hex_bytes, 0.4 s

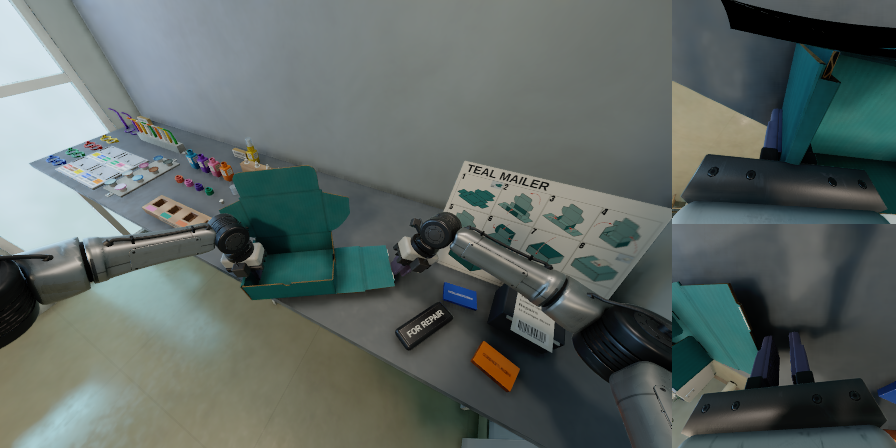R 181 557 348, -37 93 -1, 93 37 3, 16. L -230 566 337, 10 99 0, 99 -10 3, 8. Head 0 47. Camera 1353, 0 73 68, 100 0 0

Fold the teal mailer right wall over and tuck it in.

8056D678B8008007FFD3C8007FC8008008007FFF40800800
